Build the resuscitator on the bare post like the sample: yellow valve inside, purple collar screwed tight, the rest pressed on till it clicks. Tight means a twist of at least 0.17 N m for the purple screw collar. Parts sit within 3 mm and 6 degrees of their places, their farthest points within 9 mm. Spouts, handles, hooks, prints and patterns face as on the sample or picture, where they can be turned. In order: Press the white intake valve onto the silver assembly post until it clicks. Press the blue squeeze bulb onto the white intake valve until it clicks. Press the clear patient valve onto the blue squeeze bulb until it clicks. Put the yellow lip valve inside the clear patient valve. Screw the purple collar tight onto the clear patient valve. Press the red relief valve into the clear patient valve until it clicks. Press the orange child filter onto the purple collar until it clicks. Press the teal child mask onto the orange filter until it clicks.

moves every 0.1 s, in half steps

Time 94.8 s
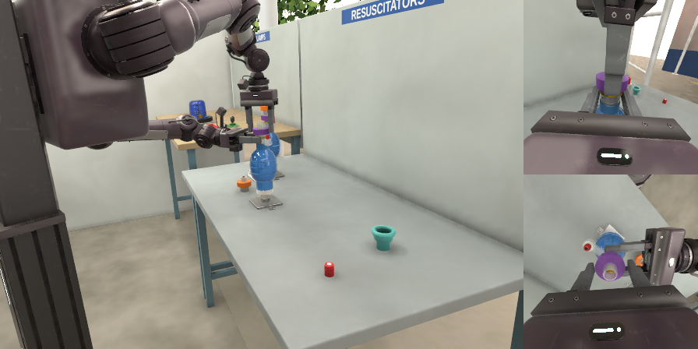C516 R496555546500600499405500532061e486470472 L499560544590500457457500410039e367545541

R499498494500396500500
R499498494500396500500e492494503
R500498496500398500500
R500498496500398500500e494504505
R499498494500398500500e496506504
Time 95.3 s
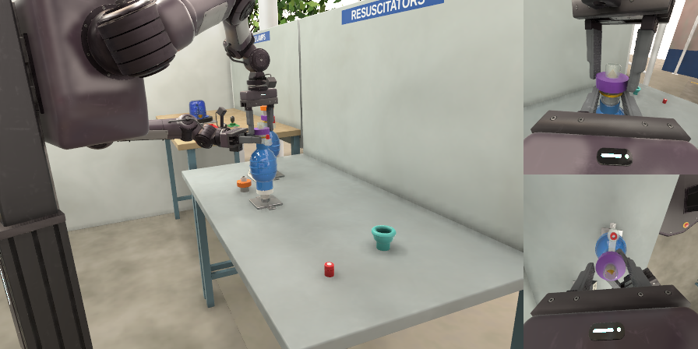C516 R496554545501600500421500438061e484466471 L499560544590500457457500410039e367545541

R499500494500398500500e498508504
R500498496500398500500e495512508
R500498496500398502500e495512508
R498498496500396500500
R499498494500396500500e492500505
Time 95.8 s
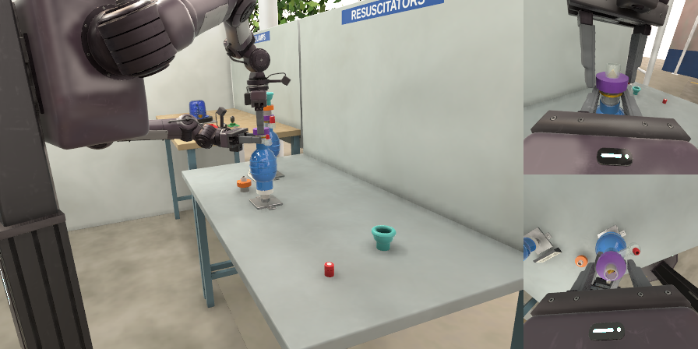C516 R496554546500600500508500400061e484466470 L499560544590500457457500410039e367545541

R499498494500396500500e497510506
R500498496500398500500e497512506
R500498496500398500500e495508506
R498498496500396500500e495508506
R499498494500396500500
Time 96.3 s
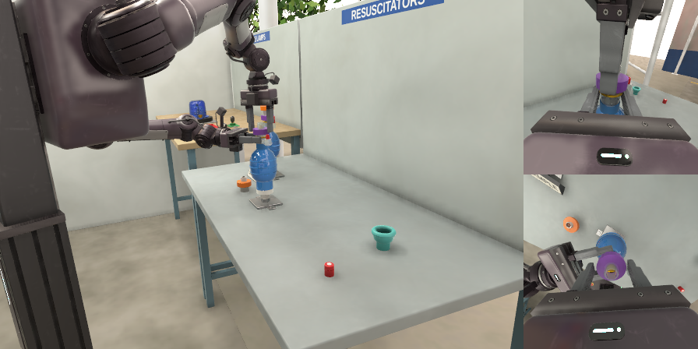C516 R496554545501600500588499453061e485466471 L499560544590500457457500410039e367545541

R499498494500398502500e494502505
R500498496500398500500e497510506
R500500496500396500500e495508506
R499498494500396500500e495506506
R500498496500398500500e495508506
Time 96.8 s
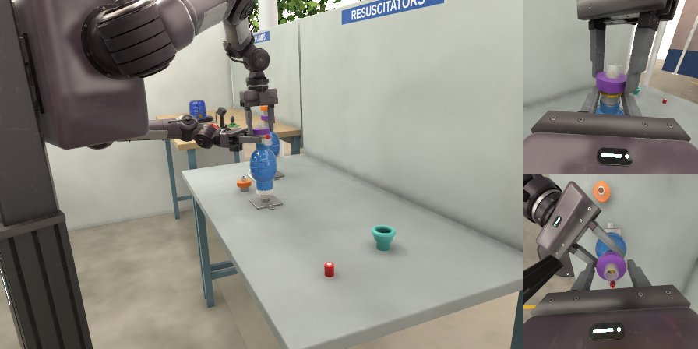C516 R496554545501600500588500548061e484465470 L499560544590500457457500410039e367545541

R500498496500398500500e495506506
R499498494500396500500e496504504
R499498494500396502500
R500498496498406502500
R500498496500442500500
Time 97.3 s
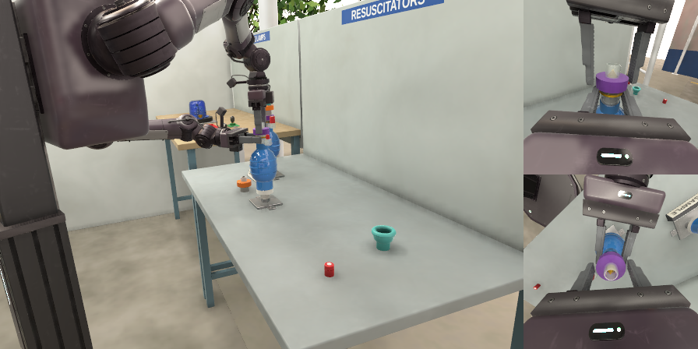C516 R496554545500600499510501599061e483463470 L499560544590500457457500410039e367545541

R498498496500480500500
hold
R500498496500500500495
hold
hold
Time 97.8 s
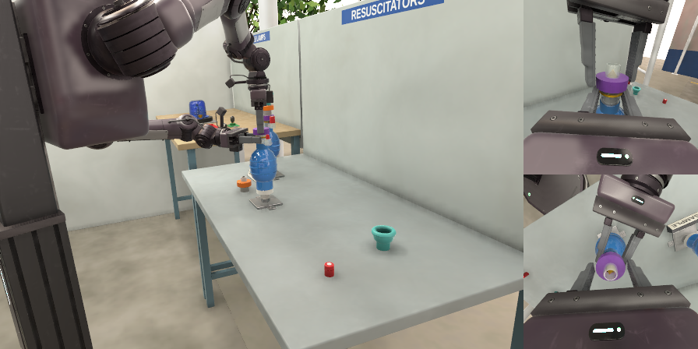C516 R496554545500600499501501600056e483463470 L499560544590500457457500410039e367545541

hold
R500498496500502500495
hold
R500500496502500500495
hold
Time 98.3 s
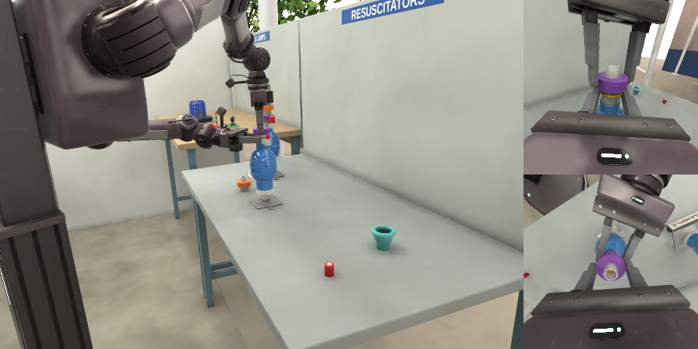C516 R496554545500600500502500600052e483463470 L499560544590500457457500410039e367545541

hold
hold
R500500496500542500500
R500500496500584500500
R500500496502598500500
R500500496502598498500
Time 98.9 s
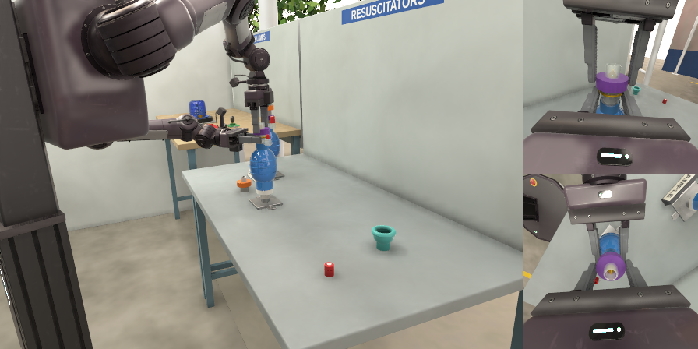C516 R496554545500600500550500587052e485466471 L499560544590500457457500410039e367545541

R500498496500598500500
R500498496500598500500
R499498494502598500500
R497498494502598500500e498510504
R497498494500598500500e490500505
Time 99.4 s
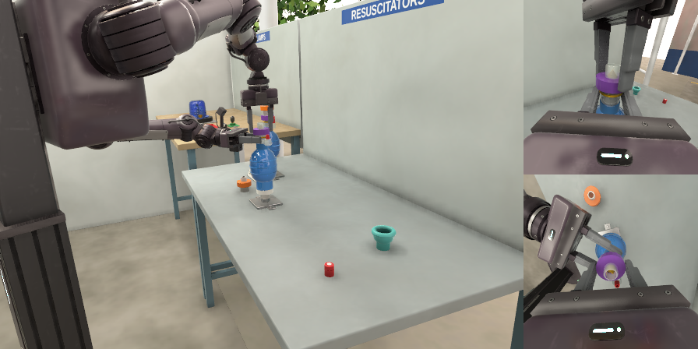C516 R497554546500600500599500510052e486471471 L499560544590500457457500410039e367545541

R497498494500598500500
R497498494500600500500e493506507
R497498494500594500500
R497498494500558500505
hold
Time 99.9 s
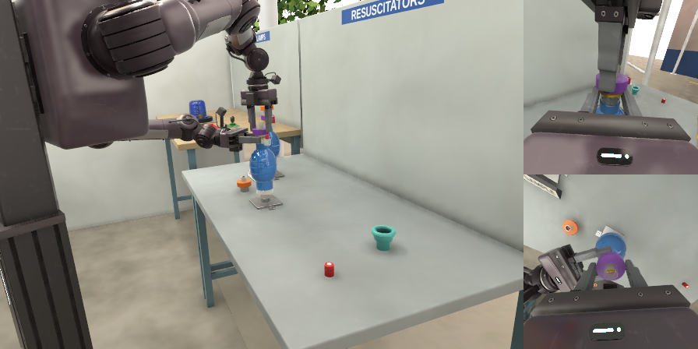C516 R496554545501600499578499437053e486471472 L498560544590500456456500410039e367545541

R498500496500508500505
hold
R497500494502504500505
hold
R497498494500502502500
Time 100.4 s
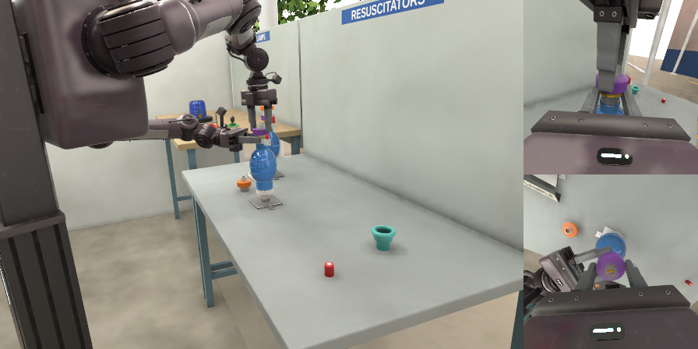C516 R496554545501600500576499435052e486471471 L498560544590500456456500410039e367545541

hold
hold
hold
hold
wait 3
R498498496500502500512
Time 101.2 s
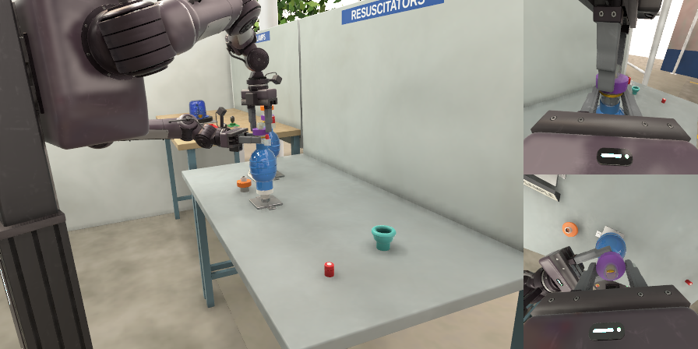C516 R496554545501600499576499435052e486471472 L498560544590500456456500410039e367545541

hold
hold
hold
hold
R499500494
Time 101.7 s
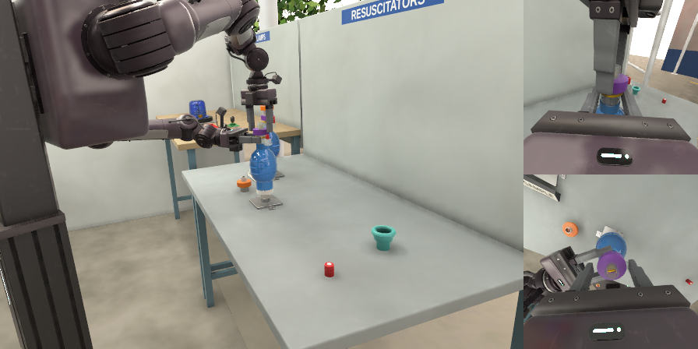C516 R496554546501600499576499435064e486472472 L499560544590500456456500410039e367545541

R499500494500476500500
R499498494500432502500
R500498496500404502500e490476497
R499498494500396500500
R499498494500394500500e490488501
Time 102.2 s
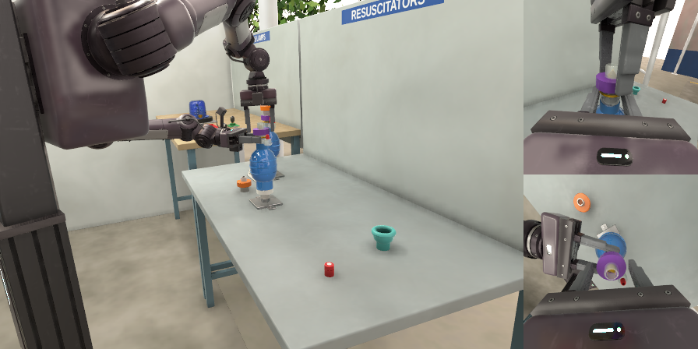C516 R496554545501600499600499504064e484466471 L499560544590500456456500410039e367545541

R500498496500394502500e496502502
R500498496500394502500e496504502
R500498496500394500500e496504502
R499498494500418500500
R500498496500462500500
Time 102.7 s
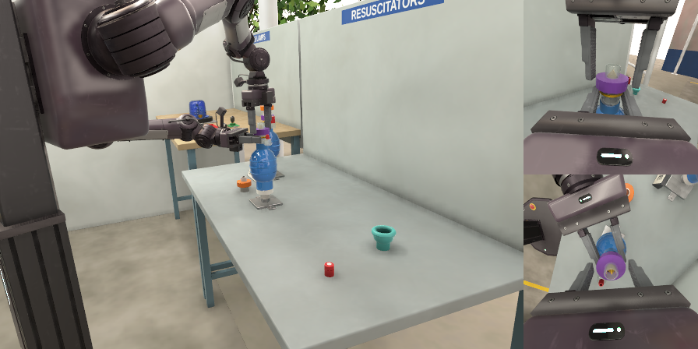C516 R496554545500600499561500579064e484465470 L499560544590500457457500410039e367545541

R500498496
hold
hold
R499470494
R503444492502504502474
R518452476504516504500
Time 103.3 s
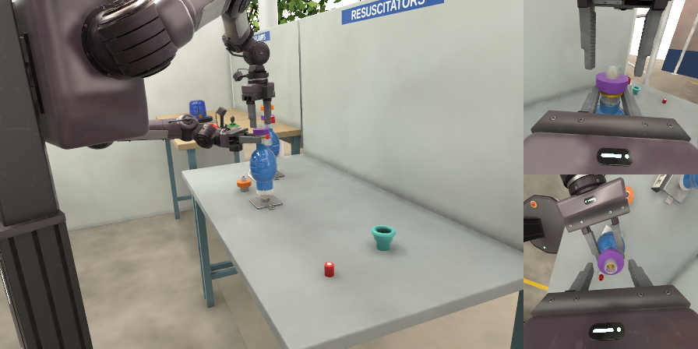C516 R497548545500600500561500579064e484461469 L499560544590500457457500410039e367545541

R535476459505528506500
R544492452507534507500
R546498452509534509500e568508450
R544500454509534507500
R542498456508534505500
